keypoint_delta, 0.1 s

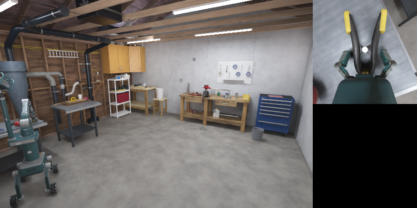R -2138 916 2649, -35 80 48, 84 3 55, 70. Base. Camera 932, 0 24 97, 100 1 0

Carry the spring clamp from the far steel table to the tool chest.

R501502499499499500499499500
